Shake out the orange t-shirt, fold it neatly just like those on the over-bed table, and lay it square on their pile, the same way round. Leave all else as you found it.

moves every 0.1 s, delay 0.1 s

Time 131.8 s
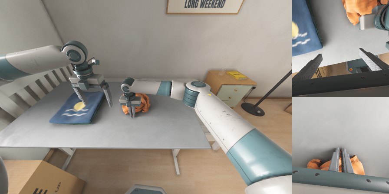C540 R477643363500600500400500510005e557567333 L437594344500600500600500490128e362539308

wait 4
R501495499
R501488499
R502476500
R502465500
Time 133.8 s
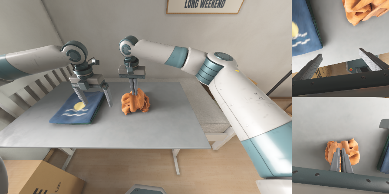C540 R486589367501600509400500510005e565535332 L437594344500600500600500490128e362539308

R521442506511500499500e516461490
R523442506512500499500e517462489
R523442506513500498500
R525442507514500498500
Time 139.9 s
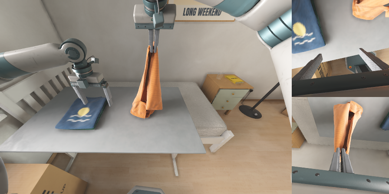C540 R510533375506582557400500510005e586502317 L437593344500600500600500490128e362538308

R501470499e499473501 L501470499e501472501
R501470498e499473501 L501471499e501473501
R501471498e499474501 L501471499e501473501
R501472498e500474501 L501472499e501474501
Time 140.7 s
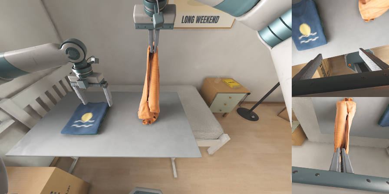C540 R510533375506582557400500509005e586502317 L437593344500600500600500490128e362538308

R502470498e499473501 L501470498e501472501
R502470498e499473501 L501470499e501472501
R502470498e499473501 L501470499e501473501
R501471498e499474501 L501471499e501473501
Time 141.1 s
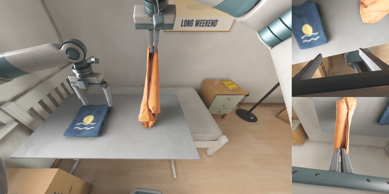C540 R510533375506582557400500510005e586501317 L437593344500600500600500490128e362537308

R501471498e499475501 L501472499e501474501
R501473498e499476502 L501474499e501475501
R501472498e499475502 L501472498e501474501
R501471499e499473501 L501471498e501473501
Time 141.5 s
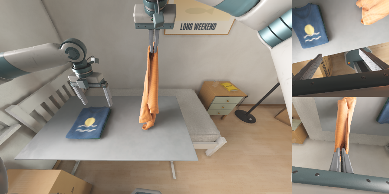C540 R510533375506582557400500510005e586501317 L437593344500600500600500490128e362537308

R501471499e499473501 L501471498e501473501
R501471498e499473501 L501471498e501473501
R501471498e499474501 L501471499e501473502
R501471498e499474501 L501471499e501473502
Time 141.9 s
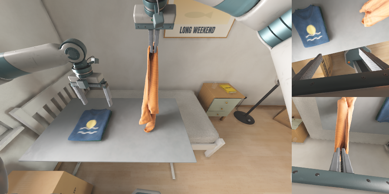C540 R510533375506582557400500510005e586501317 L437593344500600500600500490128e362537308

R502471498e500474501 L501472499e501473502
R502470498e499473501 L501470498e501472502
R502470498e499473501 L501470498e501472501
R501470498e499474501 L501470498e501473501
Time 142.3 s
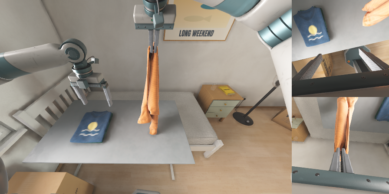C540 R510533374506582557400500509005e586501317 L437593344500600500600500490128e362537307

R501471498e499474501 L501472499e501474502
R501472498e499474502 L501472499e501474502
R501473499e500474502 L501473499e501473502
R501476499e501475503 L501476498e501474501
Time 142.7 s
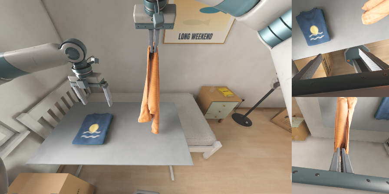C540 R510533374506582557400500509005e586501317 L437593344500600500600500490128e362537308

R502480498e500480502 L501481498e501479501
R502485498e500486502 L501486498e501485501
R502490498 L501490499
hold
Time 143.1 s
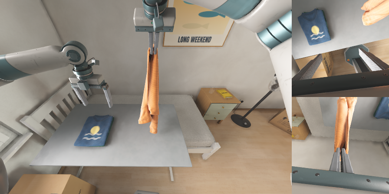C540 R510535374506582557400500509005e586503317 L437595344500600500600500490128e361539308

hold
hold
L502498498
hold
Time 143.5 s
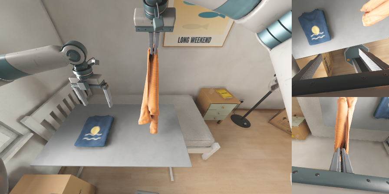C540 R510535375506582557400500509005e586503317 L437594344500600500600500490128e361539307

hold
hold
hold
hold
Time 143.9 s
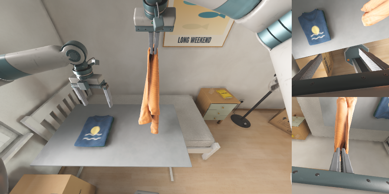C540 R510535374506582557400500509005e586503317 L437594344500600500600500490128e361539308

hold
hold
hold
hold
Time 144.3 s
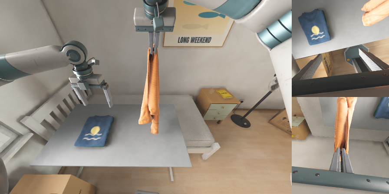C540 R510535375506582557400500510005e586503317 L437594344500600500600500490128e361539307

hold
hold
hold
hold
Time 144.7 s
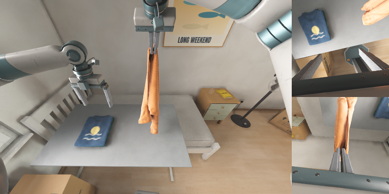C540 R510535374506582557400500510005e586503317 L437594344500600500600500490128e361539307

hold
hold
hold
hold
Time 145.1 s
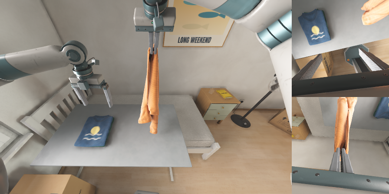C540 R510535374506582557400500510005e586503317 L437594344500600500600500490128e361539307

hold
hold
hold
hold
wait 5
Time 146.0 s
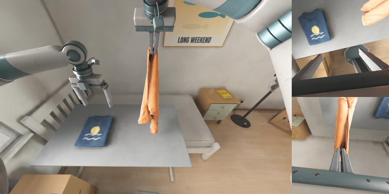C540 R510535374506582557400500510005e586503317 L437594344500600500600500490128e361539307

hold
hold
hold
hold
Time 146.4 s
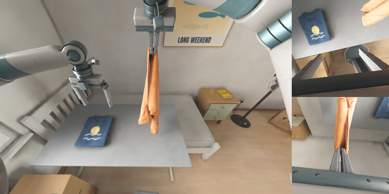C540 R510535374506582557400500510005e586503317 L437594344500600500600500490128e361539307

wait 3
R502499498500498499500 L501500499500499499500
R502498497500496497500 L502501500500497498496
R503498497500492495500 L502503502500494497500
R504497496501489493500 L503504503499492496495
R505497496501486490500 L503506505499490495500
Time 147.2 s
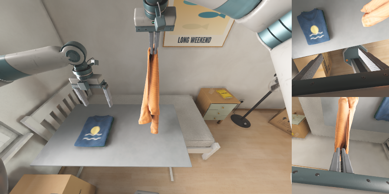C540 R511535374505582557400505503005e587503317 L437595345503600499600497495120e361540307

R506497495500483488500 L504507506499488493496
R507497495500481486500 L505509507498487492500
R507497495500480486500 L505509507498486492497
R507496495500480486500 L505510507497486492500
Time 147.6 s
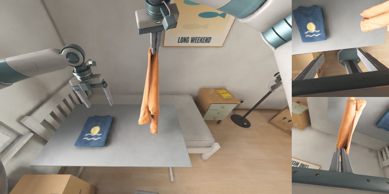C540 R512534373505581558403518484005e589502316 L438598347511599498599490508113e359542305

R507496495500480486500 L506510507497486492496
R507497494500480485500 L506510506497486492500
R507497494500480485500 L506510507497487492497
R507497494500480485500 L506510507497487492500
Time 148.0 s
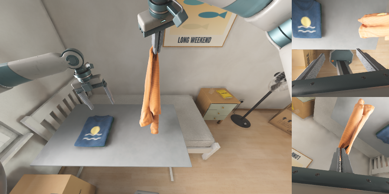C540 R514534372505580559413533464005e591502315 L440602350519598497595482524106e357546304

R507496495499480485500 L506511507496487492496
R507497495499480485500e506497496 L506511507496487492500
R507497495499480485500 L506511507496487492497
R507497495500480485500 L506511506496488492500
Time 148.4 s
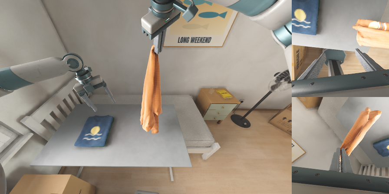C540 R516533371506580560429545446005e593501314 L441605352528596496589475538099e356549302

R507497494500480486500 L507511506495488491497
R507497495500481486500 L507512507495488491500
R507497495499481485500 L507512507495488491497
R507497495499481485500 L507512507495489491500
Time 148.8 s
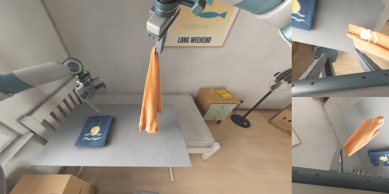C540 R518532370505579560450555433005e595500313 L443609355538592495581470550093e355552301

R507497495499480485500 L506512507495489491497
R507497495500480485500 L506512507495489492500
R507497494500480485500 L507512507495489492497e499508499
R507497494500481485500 L508512507495489491500e500506500
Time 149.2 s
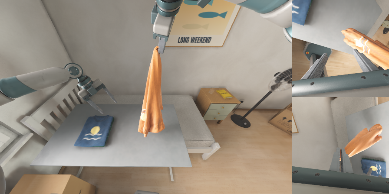C540 R520532369506579561478561424005e597500312 L445614358548588495570466562087e354555300

R507497495499481484500 L508513507495489491497e501508501
R507497495499481484500 L509513507494490491500
R507497495499481484500e504497497 L510514507493490491497
R507496495500481485500e505496496 L511514507492490490500
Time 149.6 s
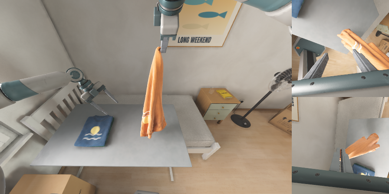C540 R521531368507579561502561421005e598499310 L447618360556583495561464571081e354557299

R507496495500481485500 L512514506492491490497
R507497494500481485500 L514514506491491489500
R507497494500481484500 L515513505491491489497
R507497495499481484500 L516514506490491489500
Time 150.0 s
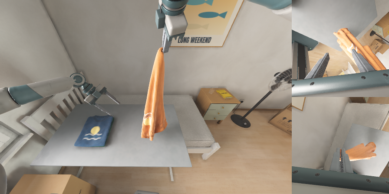C540 R523531367507578563528559424005e600498309 L451623362565575493549465580075e355562301

R507497495499481484500 L516514506490491489497
R507497495499481484500 L517515506489492489500
R507497495500481484500 L518514506489492488500
R507497495500481484500 L519515505488492488500
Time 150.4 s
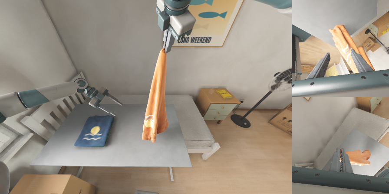C540 R525530366507577563553551432005e601497308 L456627365575566490538470588072e357568303

R507497495500481484500 L519515505488492487495
R507497495500481485500 L519516505487492487500
R507497495500481485500 L520515505487493487500
R507497495499481484500 L520515506487493487500
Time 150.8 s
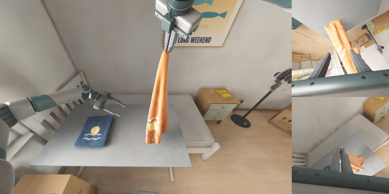C540 R527530365507576565575538447005e603497307 L462633367585552488525480595067e360575305

R507497495499481484500 L522515506487493487495
R507497495499481484500 L522516506487492486500e517538504
R506497495500481484500 L521516505487493486500e519544502
R506497495500483486500 L519515504488493487500e519546499
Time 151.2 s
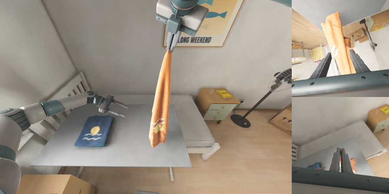C540 R528529364507575565589525461005e605497305 L468638369591539488517489598062e365586306

R505498495500485487500 L517512504489494489500e519542498
R505498496500488490500 L514509503491495491500e516535497
R504498496500491493500 L511507502494496494497e513527498
R503498497500495496500 L507504501496498496500
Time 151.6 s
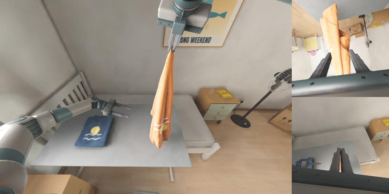C540 R529529363507575566596514475005e606497305 L472642370595528490511499599059e369597305

L504502500
R501499498500499499500
hold
hold
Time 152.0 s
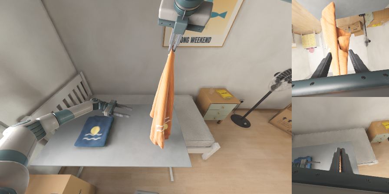C540 R529529363507575566597512477005e607497304 L473642371596526490510500599059e370599305

hold
hold
hold
hold
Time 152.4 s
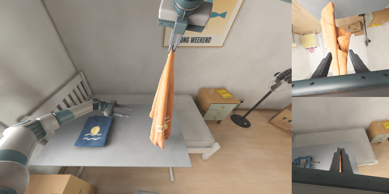C540 R529529363507575566597512477005e606497304 L473642371596526490510500599059e370599305

hold
L501498497
L502497497
hold
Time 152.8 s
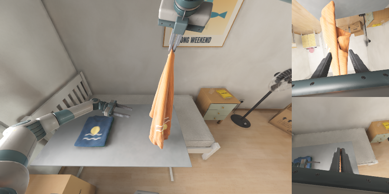C540 R529529363507575566597512477005e607497304 L473642370596526490510500599059e370599305

hold
hold
hold
hold
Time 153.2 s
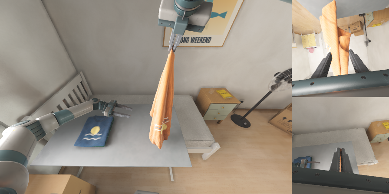C540 R529529363507575566597512477005e607497304 L473642370596526490510500599059e370599305

hold
hold
hold
hold
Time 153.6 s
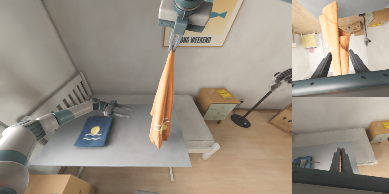C540 R529529363507575566597512477005e607497304 L473642370596526490510500599059e370599305

hold
hold
hold
hold
hold
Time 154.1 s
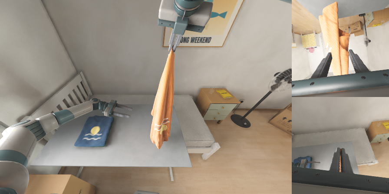C540 R529529363507575566597512477005e607497304 L473642370596526490510500599059e370599305

hold
hold
hold
hold
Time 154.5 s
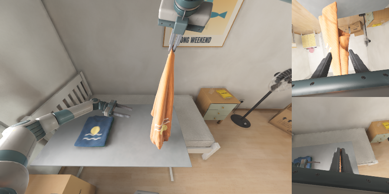C540 R529529363507575566597512477005e607497304 L473642370596526490510500599059e370599305

hold
hold
hold
hold
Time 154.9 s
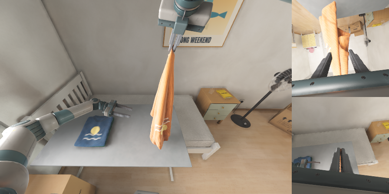C540 R529529363507575566597512477005e607497304 L473642370596526490510500599059e370599305

hold
hold
hold
hold
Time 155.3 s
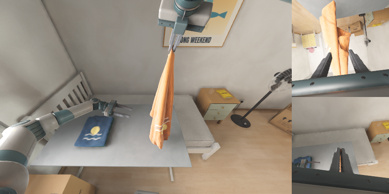C540 R529529363507575566597512477005e607497304 L473642370596526490510500599059e370599305

hold
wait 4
L507501499500500498500e508510501
L513504498500500496496e514521499
L524509498500500493500e523535498
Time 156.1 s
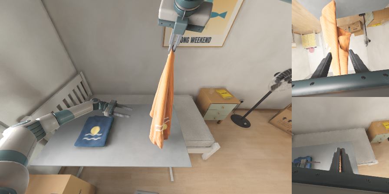C540 R529529363507575566597512477005e607497304 L475643370596525490510500599058e371601305

L532512498499500491492e532546496
L542516498499500487500e545557495
L548519498498499485497e553558496
L549519497499499484500e557555496
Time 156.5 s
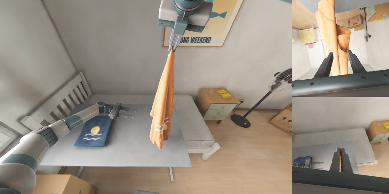C540 R529529363507575566597512477005e607497304 L486647370599513490511500599047e382616303

L545517497499499486500e555546496
L536514497499500489500e546534498
L527510498499500492500
L517506499
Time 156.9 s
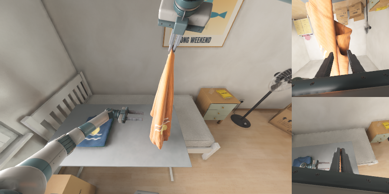C540 R529529363507575566597512477005e606497304 L498653370599498490510500599047e397629302

L509502499500499497497
hold
hold
L500499498500500500500
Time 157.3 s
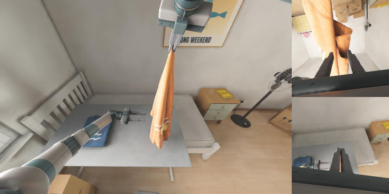C540 R529529363507575566597512477005e606497304 L500653370599497490510500600044e399631301

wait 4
L500499499
hold
hold
L500499499
hold
L503499499
L507499499
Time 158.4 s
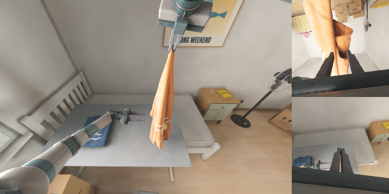C540 R529529363507575566597512477005e606497304 L500653370599497490510500600044e399630302

L515500500
L522500499
L527500499
L530499497
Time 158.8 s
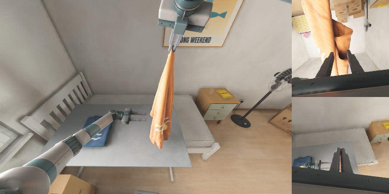C540 R529529363507575566597512477005e606497304 L504654370599497490510500600044e403631303

L529497495
L527492492
L525488490
L523484490
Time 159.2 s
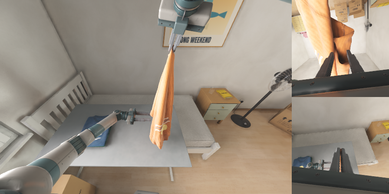C540 R529529363507575566597512477005e606497304 L513653369599497490510500600044e406633303

L520483492e502497504
L517484494
L511488496
hold
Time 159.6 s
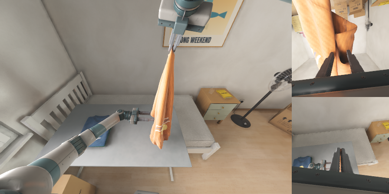C540 R529529363507575566597512477005e606497305 L519648367599497490510500600044e406632304

L503496498
hold
hold
hold
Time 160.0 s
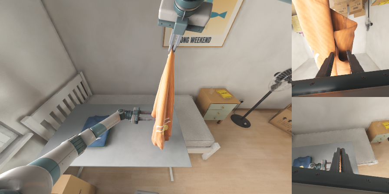C540 R529529363507575566597512477005e606497304 L520647366599497490510500600044e406632304

hold
hold
hold
hold
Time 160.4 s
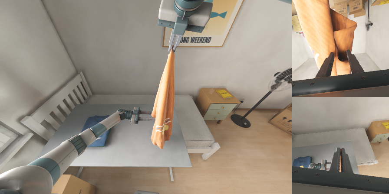C540 R529529363507575566597512477005e606497304 L520647366599497490510500600044e406632304

hold
hold
hold
hold
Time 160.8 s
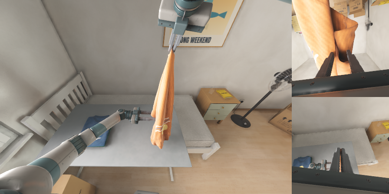C540 R529529363507575566597512477005e606497304 L520647366599497490510500600044e406632304

hold
hold
hold
hold
